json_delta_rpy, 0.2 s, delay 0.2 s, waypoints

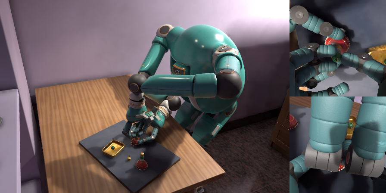R 535 247 38, 91 24 -33, 32 -92 22, 47, tips 0 -27 146, 12 57 146, -12 19 147. L 538 248 48, 1 0 -100, 97 23 1, 4, tips 0 12 130, 12 -9 131, -12 -8 130. Base. Camera 902 924 663, -44 -75 -49, -87 49 4

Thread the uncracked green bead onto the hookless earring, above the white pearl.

{"right": {"rotation": {"roll": 0.1, "pitch": 0.1, "yaw": 0.3}, "grip": 0.35, "thumb": {"thumb_x": 0.0, "thumb_y": 1.3, "thumb_z": -1.0}, "index": {"index_x": 0.0, "index_y": 0.1, "index_z": -0.2}, "middle": {"middle_x": 0.0, "middle_y": -3.2, "middle_z": -0.5}}, "left": {"rotation": {"roll": 0.3, "pitch": 0.4, "yaw": 0.0}, "grip": 0.08, "thumb": {"thumb_x": 0.0, "thumb_y": 3.2, "thumb_z": 0.0}, "index": {"index_x": 0.0, "index_y": -3.2, "index_z": 0.4}, "middle": {"middle_x": 0.0, "middle_y": -3.1, "middle_z": 0.0}}, "base": {"forward": -0.6, "left": 0.0, "turn_left": 0.0}}
